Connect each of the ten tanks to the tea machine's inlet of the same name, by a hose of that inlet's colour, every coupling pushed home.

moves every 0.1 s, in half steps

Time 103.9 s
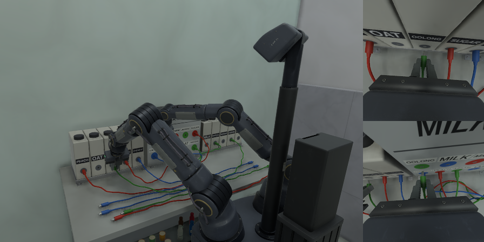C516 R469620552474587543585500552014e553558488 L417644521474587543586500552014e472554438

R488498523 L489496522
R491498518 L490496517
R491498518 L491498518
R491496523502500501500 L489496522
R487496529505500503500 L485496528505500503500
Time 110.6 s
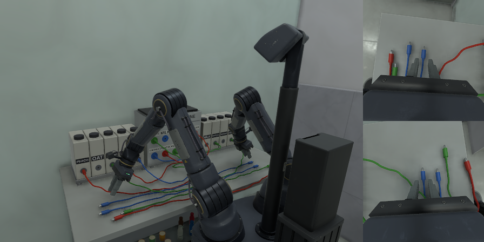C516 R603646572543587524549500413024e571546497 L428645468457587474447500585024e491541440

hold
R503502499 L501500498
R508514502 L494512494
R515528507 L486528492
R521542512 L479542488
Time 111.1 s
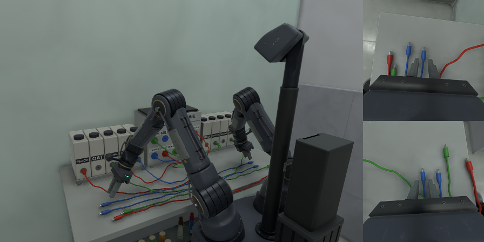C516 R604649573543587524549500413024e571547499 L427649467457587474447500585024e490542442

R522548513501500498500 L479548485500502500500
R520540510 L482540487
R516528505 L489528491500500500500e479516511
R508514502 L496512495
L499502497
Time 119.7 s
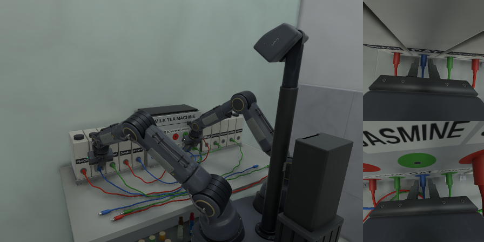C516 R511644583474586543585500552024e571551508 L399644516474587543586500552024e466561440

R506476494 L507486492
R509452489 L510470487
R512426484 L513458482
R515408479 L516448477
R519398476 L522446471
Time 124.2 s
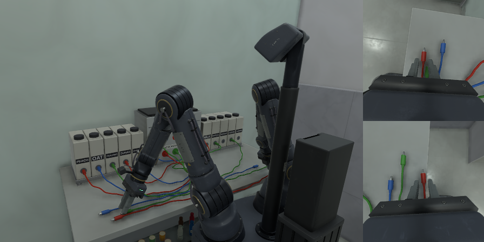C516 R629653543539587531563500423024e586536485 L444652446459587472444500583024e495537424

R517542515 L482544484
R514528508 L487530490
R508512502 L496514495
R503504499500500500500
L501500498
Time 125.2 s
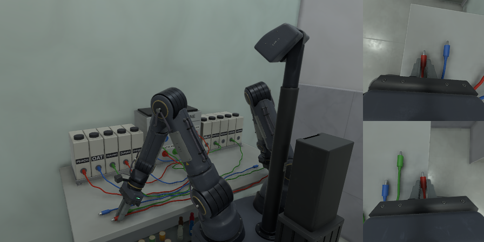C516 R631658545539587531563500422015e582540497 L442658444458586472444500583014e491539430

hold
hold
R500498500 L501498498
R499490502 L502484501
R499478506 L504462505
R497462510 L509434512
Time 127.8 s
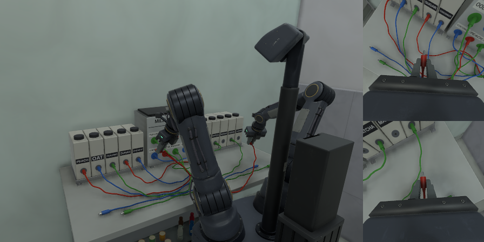C516 R605628582491587549598500517014e645538494 L477611504459586529558500582014e503534412

R470502538502466501500 L548502568500538500500
R470502538500466500500 L548500568500538500500
R470502538500468500500e539548559 L549500569500536500500
R466504540500470500500e529550560 L552502576501534498500
R465506547500472500500e523554567 L557502583501532498500
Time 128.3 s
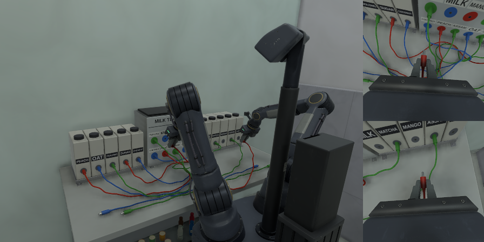C516 R597629593477587544589500546014e658551510 L490612524471587540581500558014e502534425

R465514551500482500500 L561502588500522500500
R466522549502492501500 L564502592502510501500
R469528544 L556506590
R471534544e495558562 L551510594
R475540538e499564560 L529520592
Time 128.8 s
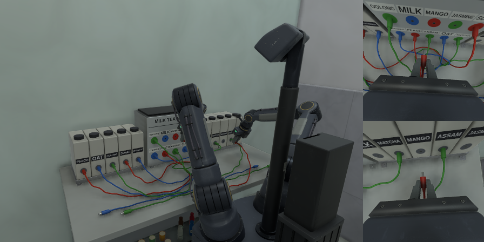C516 R588637607474587543586501551014e658565528 L506614550474587542585501552014e505538449

R480540533e498562550 L505528585
R484530523e494546536 L489528561
R490520513 L482522534
R493508503 L487508513
hold
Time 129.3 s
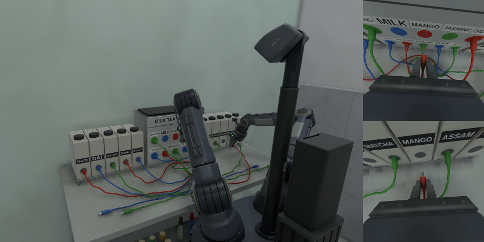C516 R585644612474586543586500551014e657575536 L504620563474587543585500552014e506545464

L499498497
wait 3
R499496497 L498498496
R498494496 L496498495
hold
hold
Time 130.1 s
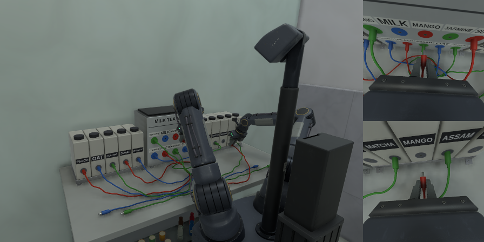C516 R585644612474586543586500551014e657575536 L503620562474586543585500552014e506545463

hold
R491498511 L492500509
R483498525500498500500e486528527 L485500521
R476500532e484542535 L479500532
R475498534e477538535 L477498535500502500500
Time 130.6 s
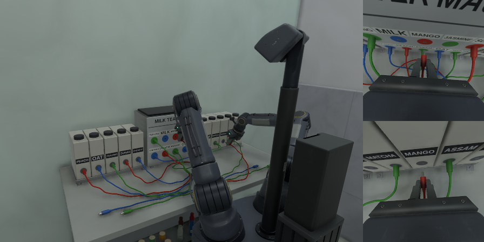C516 R581644617474587542585501552014e655580540 L500620568474587543586500552014e505547467

R480496530501500498500 L478498529
R484496523 L483498520
R488498516 L491498515
R488498516 L491498515
R485498521503500502500e489530519 L486498520502500501500
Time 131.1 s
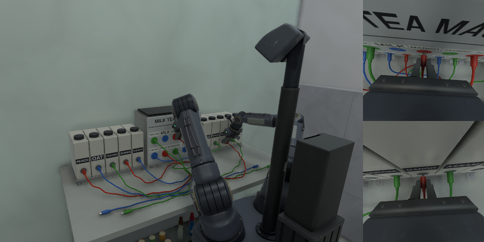C516 R577644623475587542585500552014e650584545 L497620573474587542586501552014e504551472

R482498526e492544521 L481498528506500501500
R479496532507500504500e493558524 L478498533508500502500
R476496537509500505500e491560523 L475496538510500503500
R479494532e493542515 L475496538
R482494529 L480494533
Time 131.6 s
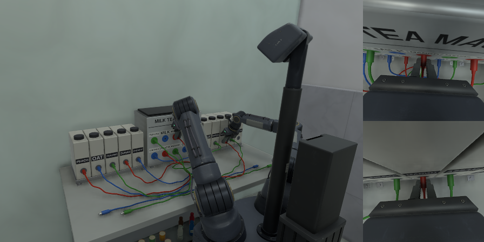C516 R577644624475587542585500552014e649595549 L496620575474587541585501552014e504554475

R489494519507500504500 L489496519510502503500
R496496507505500503500 L496496507508502502500
R498498499503500502500 L498498499504502500500
R501498494 L501498494
L501498494
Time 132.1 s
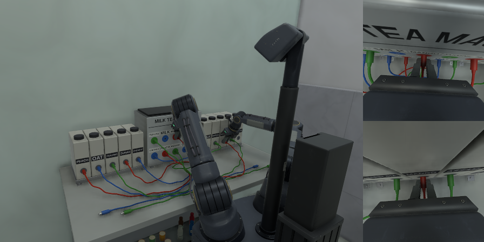C516 R577644624474587543585500552014e651595548 L496620575474587543586500551014e504552473

R500498496
hold
hold
R500498496500500500510 L501498494500500500510
hold
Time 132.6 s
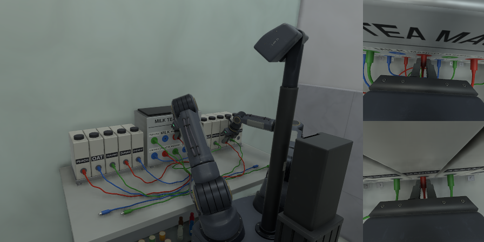C516 R577644624474586543585500552014e652595548 L496620575474586543586500551014e504551472

hold
R501498494
hold
hold
R500492496 L501492494
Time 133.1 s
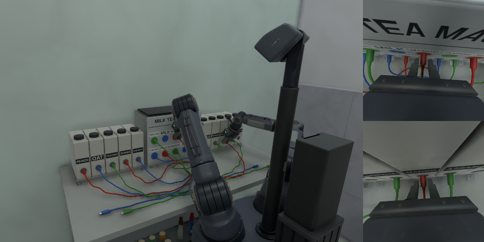C516 R577644623474587543585500552024e652595547 L496620574474586543586500551024e504551472

R502484492 L506478487
R506472487 L510458468
R510460480 L508442449
R511450474 L495442427
R514448469 L475462410
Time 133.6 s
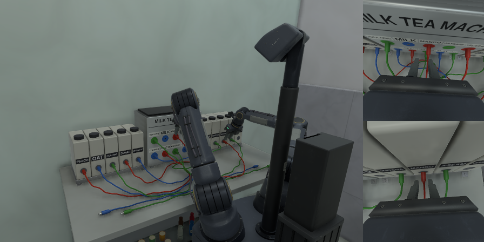C516 R580635619474587543585500552024e655590545 L497608561474586543586500551024e504544461

R517452461500506500500 L455480400498494499500
R518458455500514500500 L445492401498486499500
R518470450500524500500 L441500404500476500500
R518478450500532500500 L444502410500468500500
R517486452500534500500 L450502416500464500500
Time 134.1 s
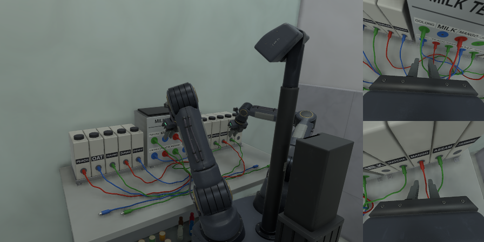C516 R584626607483586547594500534024e659578536 L482607536466586538574500567024e501536440

R519494453500536500500 L451500419500462500500
R517496452498538499500 L451500419500462500500
R517496449498538499500 L452500417498462499500
R517498449500538500500 L450502416498462499500
R518500450500538500500e493474484 L452502417500462500500
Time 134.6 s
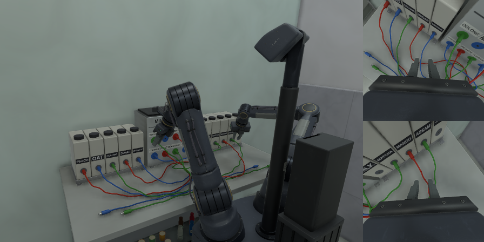C516 R589626594500586550600500500024e658568530 L469608515456587523546500589024e502534427

R517498449500538500500 L452500417500462500500
R517498449500536500500 L452500417500462500500
R517498449500536500500 L453502418500462500500
R517498449500538500500 L453502418499462502500
R517498449500538500500 L453502418497462501500
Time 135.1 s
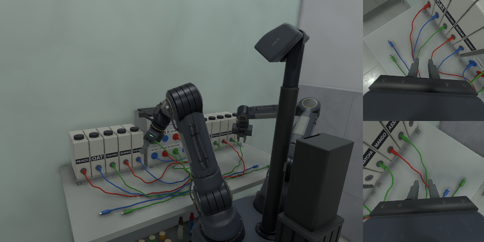C516 R594626581518586547594500465024e655560525 L456608493450586506512500599024e503534417

R517500449499536502500 L455500419500462500500
R518500448499536502500 L456500418500462500500
R518502448498538499500 L456502418500462500500
R519506449498538499500 L453508418500462500500
R518510450500538500500 L456518422500464500500
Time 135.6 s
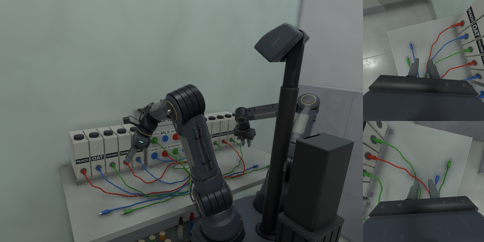C516 R599627568532587538576500436024e652555522 L444610471451587489477500597024e503535410

R522516452500538500500 L458532426500462500500
R522524455500536500500 L461550432500462500500
R522536464500532500500 L468570448499468502500
R524548472500526500500e507530530 L474590461499474502500
R523552486498518499500e517544538 L481598477500484500500
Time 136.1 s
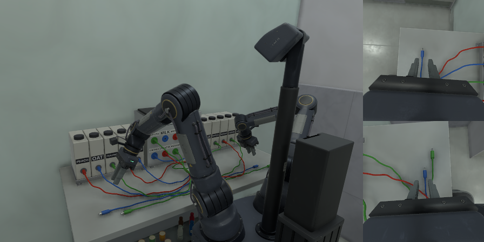C516 R604636558542586528555500416024e651557525 L435629457457586475450500586024e500535417

R518552497e514540532 L485596486500494500500
R513544501 L488582488500498500500
R510532503 L492558493
R506518501 L498534496
hold
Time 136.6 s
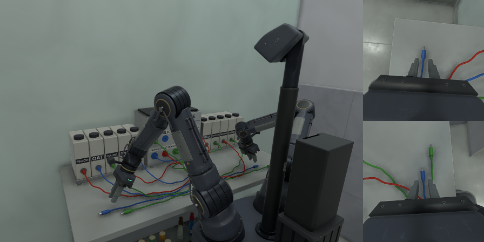C516 R607645559543586526553499415024e653564530 L433645455457586474448500586024e494538429

hold
L501498498
hold
hold
hold
R502500501
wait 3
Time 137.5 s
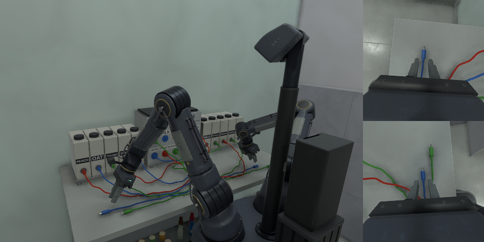C516 R607646559543586526553499415024e653564531 L433645455457586474448500586024e494538429

R508514502 L493514496
R514528508 L486530492
R519542511e518530516 L479544488
R522548513501500503500e527552521 L476550486
R519542511e526550518 L480542486
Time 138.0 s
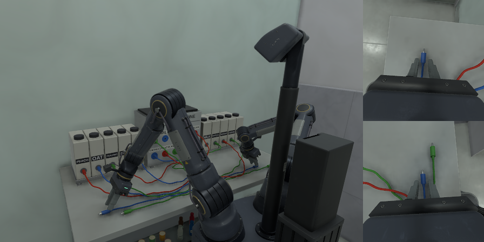C516 R611654562542587526553500415024e656571534 L428654453457586474448500586024e489541436

R513528506 L489528491
R506512501 L496512495
L499504497
hold
hold
R501500498500500500476 L499500497501500498476
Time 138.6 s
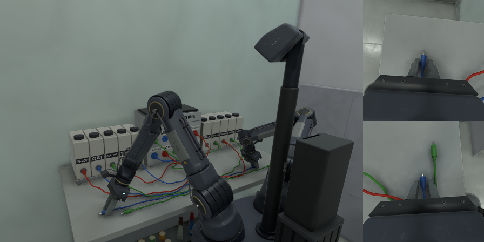C516 R612658563542587526553500415025e658575535 L427658452457586474448500586024e487543439

hold
hold
hold
L500500500
hold
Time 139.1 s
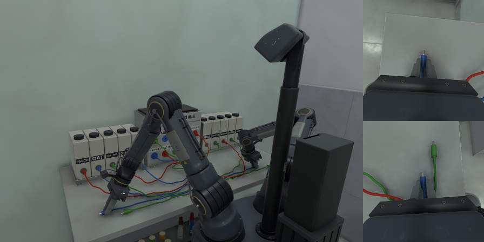C516 R612658563542587526553500415014e658575535 L427658452458587474448500586014e487543438

R500494500 L502492501
R497484501 L502478504
R493464503 L505452508
R490444505 L509428512
R487432506500496500500 L513410517500504500500
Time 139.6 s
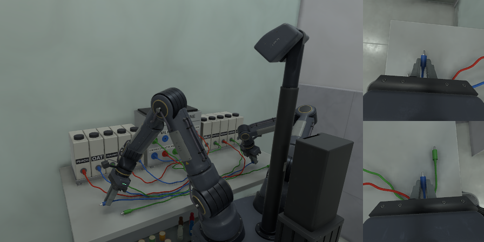C516 R611649564542587526553500415014e657571533 L428646455457587475449500586014e491540432

R484426507500490500500 L514400520500510500500
R486426508501482498500 L512402519500518500500
R488434509501472498500 L510412518499528502500
R486442508500466500500 L511422521499534502500
R486444508500466500500 L512430523500534500500
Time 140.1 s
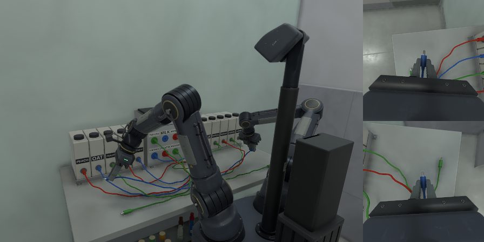C516 R606631566535587535571500430014e658561524 L431622460452587485470500595014e501535415

R486446508500466500500 L519438530500536500500
R485446510500464500500 L527446540500536500500
R480450509500464500500 L534458548500536500500
R475452511500464500500e515504490 L539470556500536500500
R469456512502464501500e511510502 L543482556500536500500
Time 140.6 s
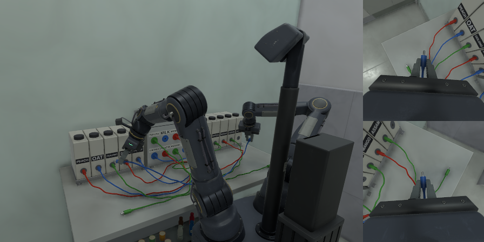C516 R601618570521587545591500458014e661559517 L440610473450587502504500600014e504535407

R463462515502464501500e504510509 L545492557500536500500
R457468516500464500500e496512519 L547498558500536500500
R452476518500464500500 L546502560500536500500
R449486518500466500500 L546502560501536498500
R446492516500466500500 L548502559501536498500
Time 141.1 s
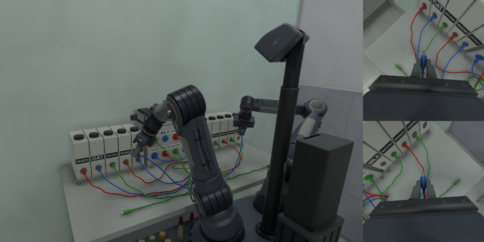C516 R588611575506587549599499490014e660562522 L452610490454587518537500593014e504535408

R446498516500464500500 L547502558500536500500
R446500516502464501500e487528537 L548502559500536500500
R446504516502464501500 L550502560503536499500
R446504516500464500500 L548502557503536499500
R446506516500464500500 L548500557500536500500
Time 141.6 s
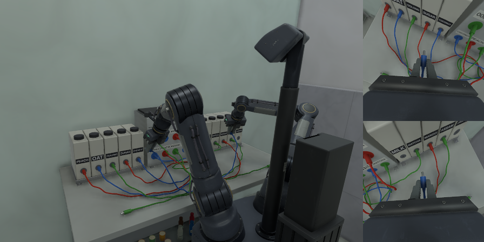C516 R573612580489587548597499524014e656568532 L465611506462587533566500575014e503535414

R449510516499466502500 L548502559500536500500
R450518517501466503500 L552502561500534500500
R448530520502466501500 L559502568500534500500
R455544524500474500500e478548540 L561502574500528500500
R468552523500484500500e481562542 L565502579501516498500
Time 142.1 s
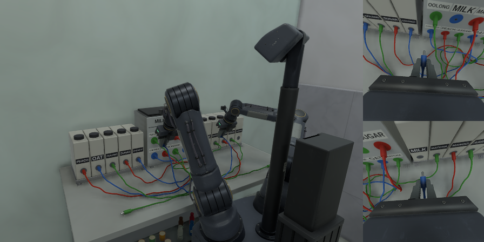C516 R560621586475587543587500550014e650578542 L480612526473587542585501553014e501535425

R485536514e492548528 L553502560501506498500
R496512502 L526500527502502501500
hold
hold
hold
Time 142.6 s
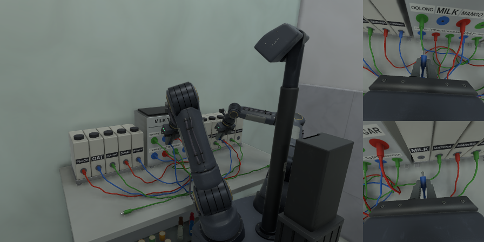C516 R559624587475587543586500551014e649584545 L485612532474586543586500552014e502535432

R500500500
hold
hold
hold
R499506502 L498504511
L498506522
